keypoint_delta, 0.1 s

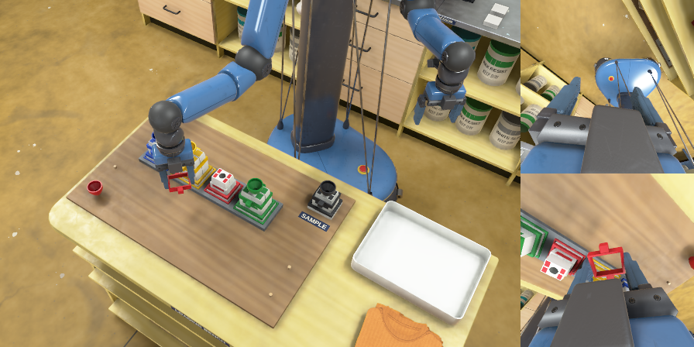R -216 1079 792, 2 100 -7, -98 0 -22, 57. L 498 1081 1014, 0 100 0, -100 0 -8, 94. Base. Camera 1188, 0 80 60, 100 0 0

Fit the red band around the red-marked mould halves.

R535491499499498482504502518 L500500500 B500500500
